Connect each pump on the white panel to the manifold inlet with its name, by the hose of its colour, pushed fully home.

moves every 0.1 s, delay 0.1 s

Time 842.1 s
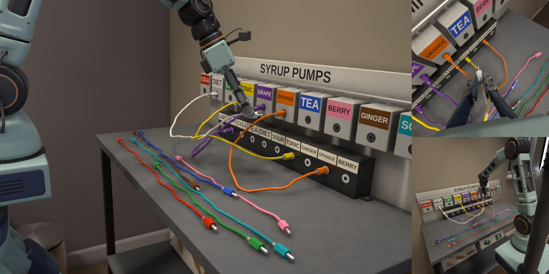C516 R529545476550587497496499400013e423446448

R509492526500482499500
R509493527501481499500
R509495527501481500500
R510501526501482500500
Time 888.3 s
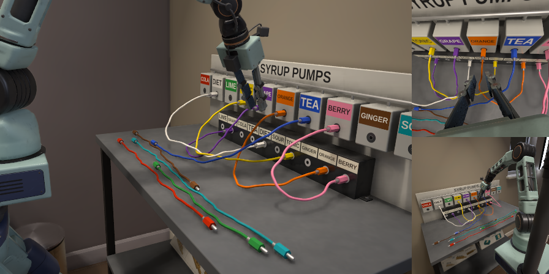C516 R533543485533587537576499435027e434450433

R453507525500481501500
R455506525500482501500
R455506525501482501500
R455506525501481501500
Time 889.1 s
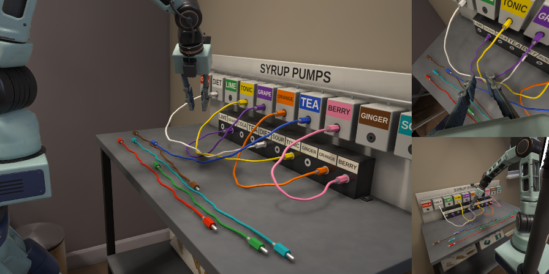C516 R494549508507587549599500485027e424445434

R454506526500481501500
R454505526500481501500e502501502
R455504526501482501500
R454505526501482501500
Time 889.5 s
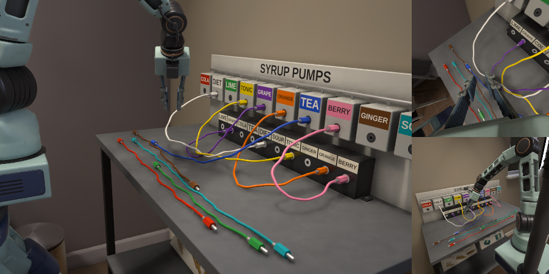C516 R474551519494587549599500514027e422445435

R453505527500481500500
R456507526500482500500
R461516522500484501500
R468526518500486501500
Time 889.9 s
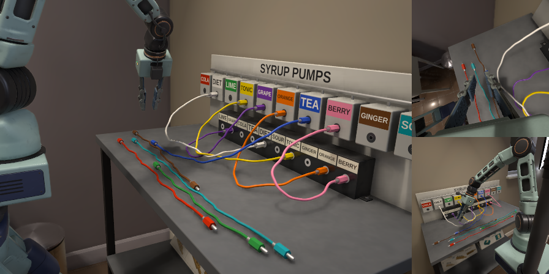C516 R454554531480587545592500540027e425446438

R481534511500491500500
R493537504
R499529500
R500519499
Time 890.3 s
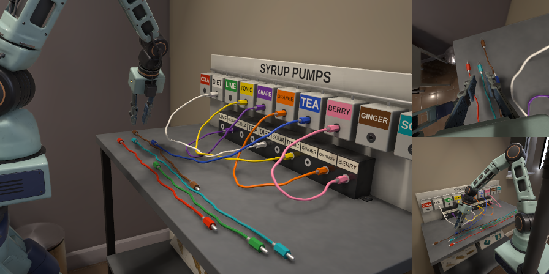C516 R447569535475587543587501550027e437451443

R501510499
R501505500
hold
R500500500
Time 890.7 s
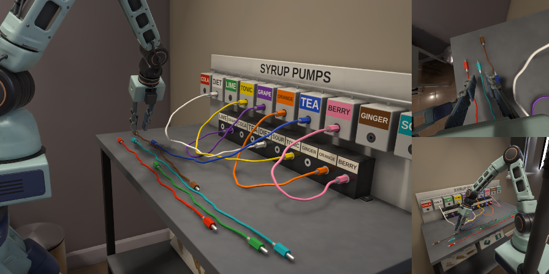C516 R447573535475587543587500549027e441454444

hold
hold
R501506503500499500494
R503512507
R510515508500498500500
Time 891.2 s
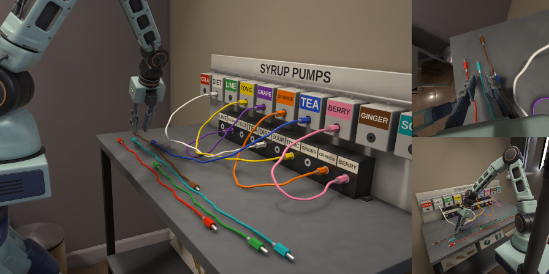C516 R448574536475587543587500550024e442455445

R517514506
R522513504
R521512502
R516510500
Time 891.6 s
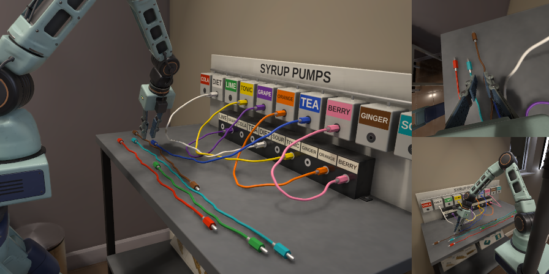C516 R455580538474587542586500551021e449460448

R511508500
R506507500
R502506501
R502503502
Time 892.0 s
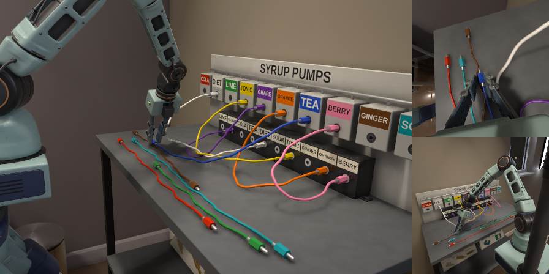C516 R460584538474587543586500551021e453464449

R505501503
R506500503
R506500504
R506500504
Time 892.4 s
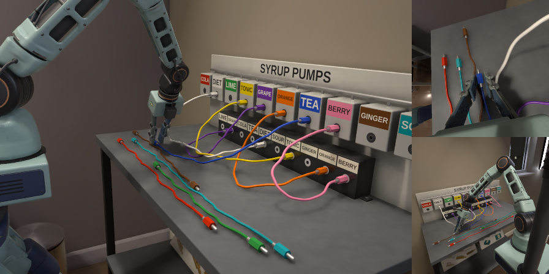C516 R461584539474587543586500551021e454465450

R506500503
R504500502
hold
hold
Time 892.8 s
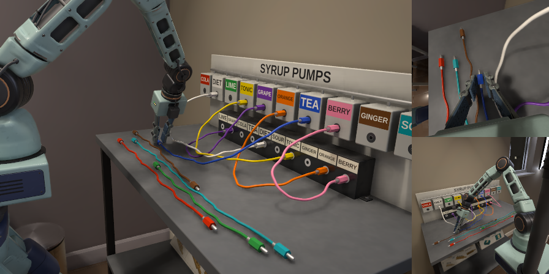C516 R463584541474587543586500551021e455466450

hold
R501500498
R502500496
R502502496
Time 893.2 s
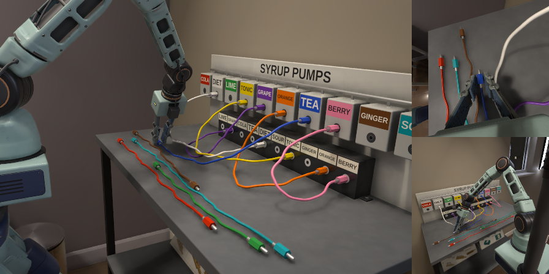C516 R464584540475587543586500551021e455466450

R501503498
R500504500
R500503500
hold
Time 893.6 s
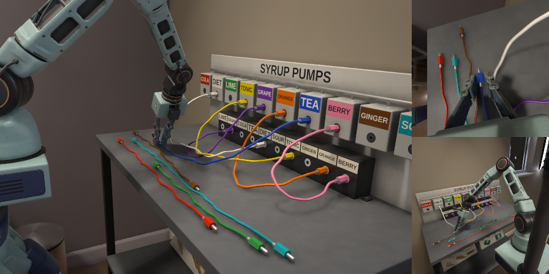C516 R464586539474587543586500551021e456467450

hold
R500500500500499500479
hold
hold
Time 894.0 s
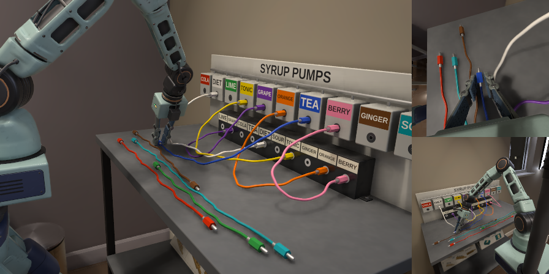C516 R464586539474587542585500552018e456467450

hold
hold
hold
hold
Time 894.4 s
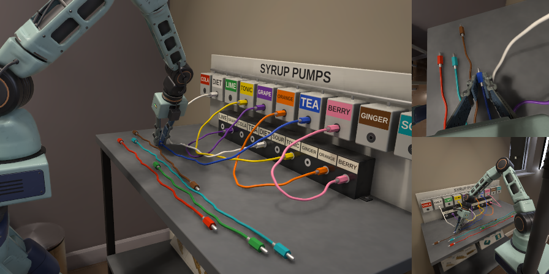C516 R464586539474587542585500552014e456467450

hold
R499499500
R495494499
R488488497
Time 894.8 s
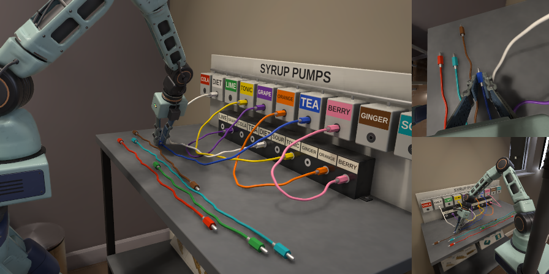C516 R464586539474587542585500552013e456467450

R476484493
R467482491
R468473491
R475462492500500501500
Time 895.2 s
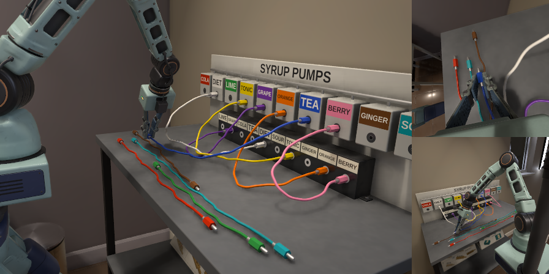C516 R453578536475587543586500552013e449460447

R486454496500502501500
R497451499500505501500
R508460499500510501500
R518470497500515501500
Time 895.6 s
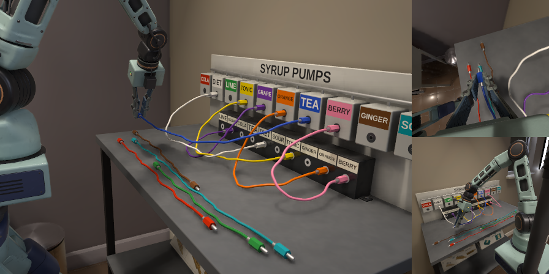C516 R448559535477587544589500546013e432449441

R526482495501518501500
R532489494501519500500
R535494493500519500500
R534494494499518500500
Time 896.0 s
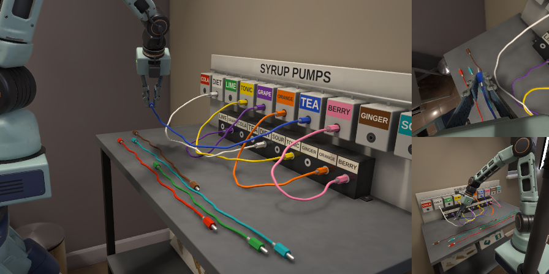C516 R460552532489586549598500522013e423445439

R534494494500519500500
R533494494500518499500
R533494494500518499500
R534494494500519500500
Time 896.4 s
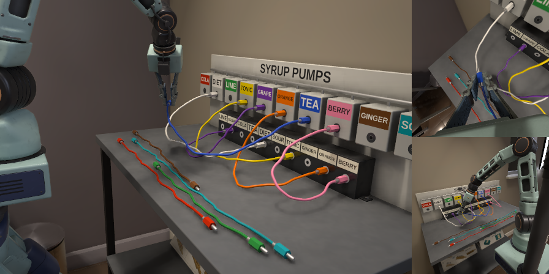C516 R474549529503587550600500494013e421444439

R533494494500518500500
R533494494500518499500
R533494495499519499500
R533493495499518500500
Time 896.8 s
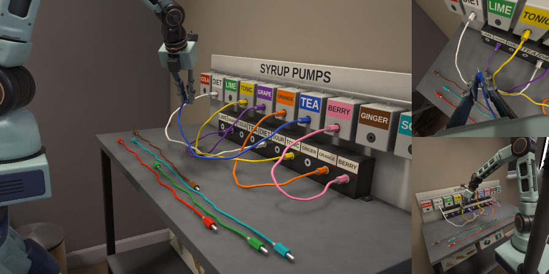C516 R489547526516587547594500467013e421444441

R534493495500518500500
R533493494500518499500
R533493495500519499500
R533494495500519500500
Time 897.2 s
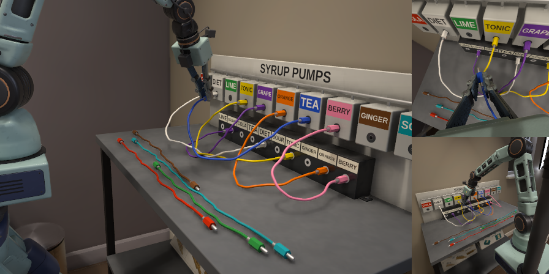C516 R504543524529587540581500442013e423445444

R533495495500518500500
R534494495500518499500
R534498496500519499500
R531506497500518499500
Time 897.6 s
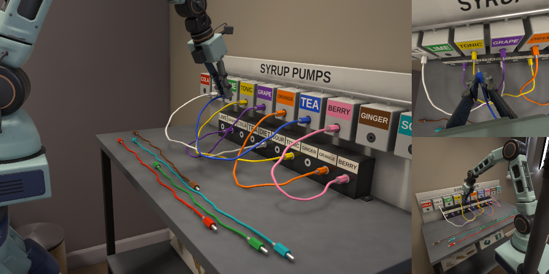C516 R518541521539587531562500422013e427447449

R524524500500513499500
R516540502500507500500
R508550502500503500500
R502553501
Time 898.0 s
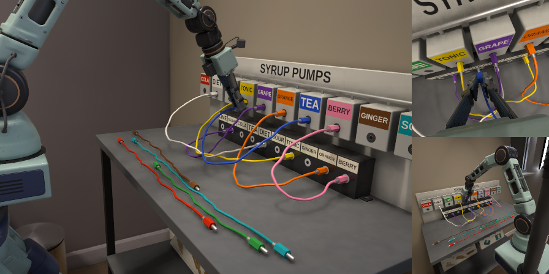C516 R528553521543587524548500412013e434453457

R499549501
R499541500
R499530500
R500519500
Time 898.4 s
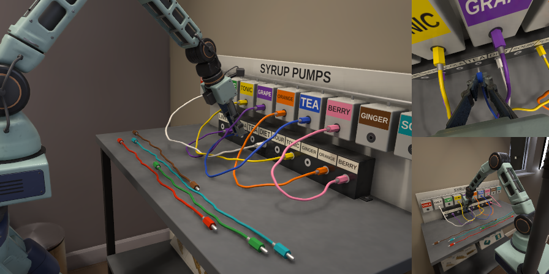C516 R528573521544587524548500412013e441459464

R500509500
R501504500
R500502500
hold
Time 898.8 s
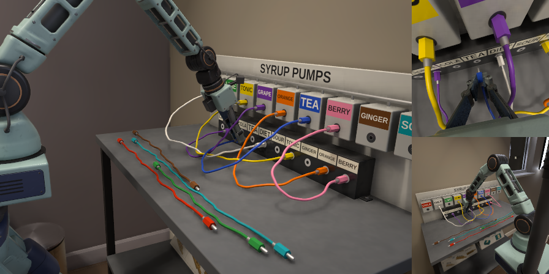C516 R529577522544587524548500412013e443461466

hold
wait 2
R503500501
R506501502
R507502503
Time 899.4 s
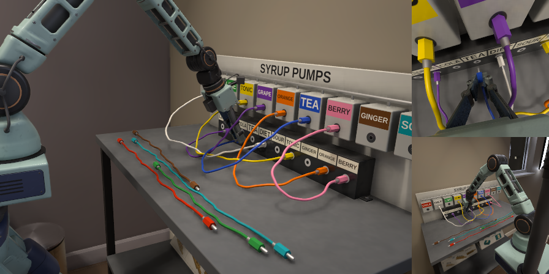C516 R529577522544587524548500412013e443462466

R507502503
R506500503
R504500503
R504500503
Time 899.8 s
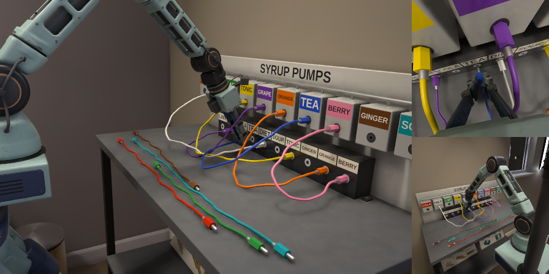C516 R532578523543587524548500412013e445463467

R505500504
R507500504
R508500504
R510500505
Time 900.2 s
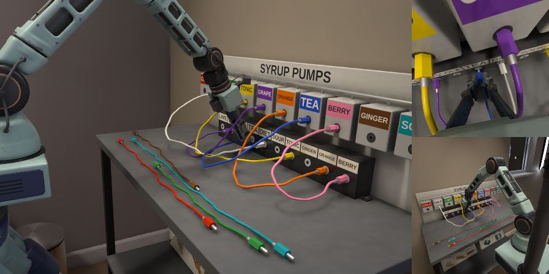C516 R534577524543587524548500412013e446465467

R511500506
R511500506
R513500508
R516500509
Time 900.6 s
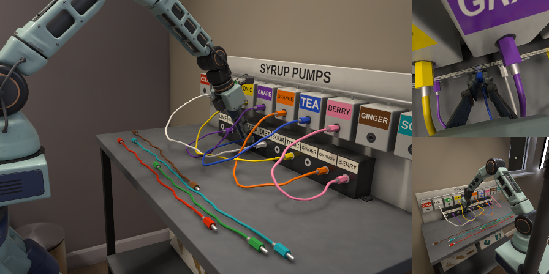C516 R536577525542588523548500412013e448466468

R518500510
R516500509502500497500
R514501508
R510501506
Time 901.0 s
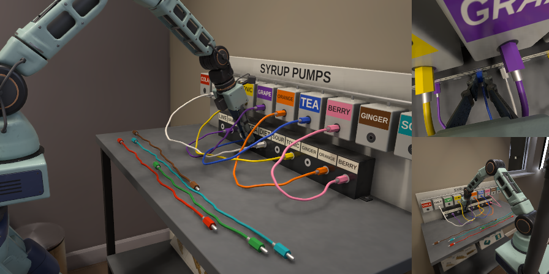C516 R537577526541588522548500412013e450468468

R506501503
R504501502
R502501501
hold
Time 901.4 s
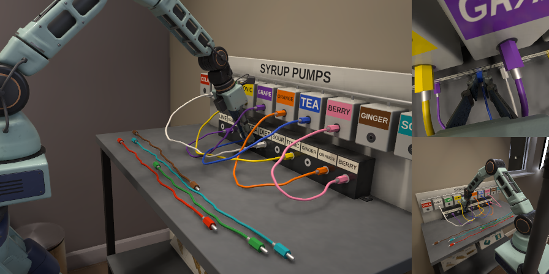C516 R537577526542588523548500412013e449467468

hold
R502501501501500499513
R500500500
R496495498
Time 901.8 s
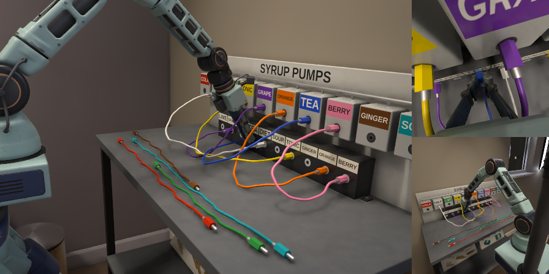C516 R537578526543587524548500412019e448467468

R491486495
R486477492
R483469490
R482461488
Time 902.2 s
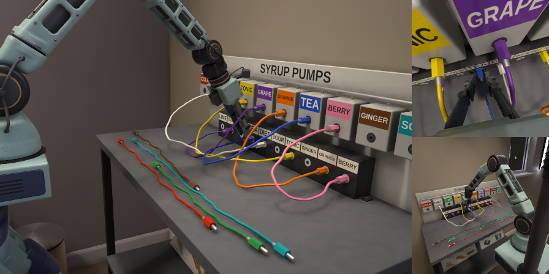C516 R532570523544587524548500412027e444462465

R484457487
R488454487
R495453486
R506458481
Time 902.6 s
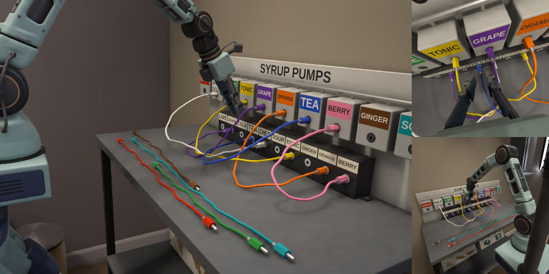C516 R526551518544586524548500412027e433452457

R515467473
R523484466
R526501463
R523522473
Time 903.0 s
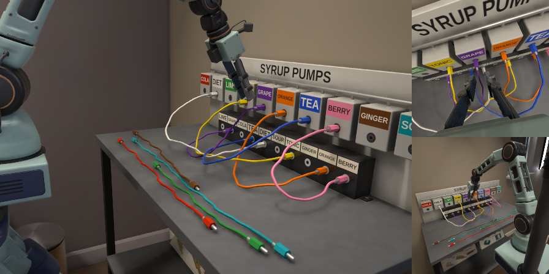C516 R532540505544587524548500412027e430449449

R515538489
R507547501
R501547507
R494540514
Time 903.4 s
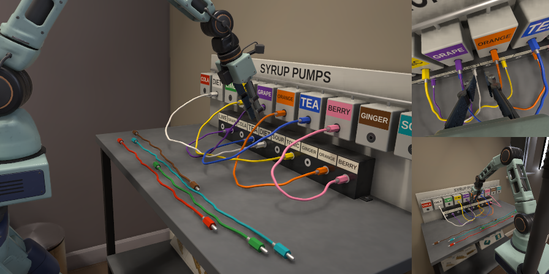C516 R538556501543587524548501412027e438453448

R490531517
R492521513
R496515507
R499509503
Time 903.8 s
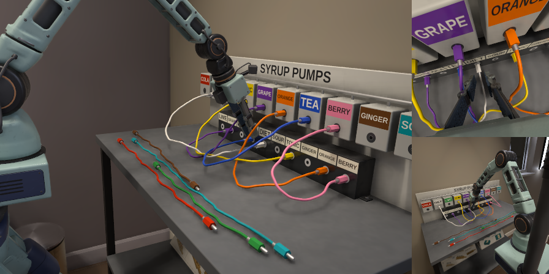C516 R535568506544587524548500412027e442457454

hold
R500502501
hold
hold
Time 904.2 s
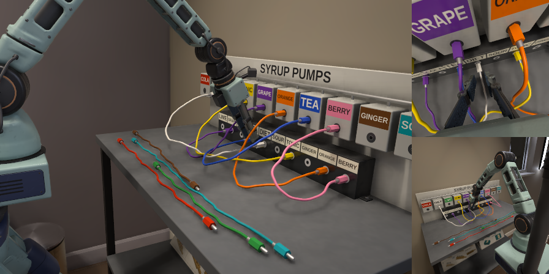C516 R535570507544587524548500412027e443458456

hold
R500505500
R501510501
R503515502
R504516503
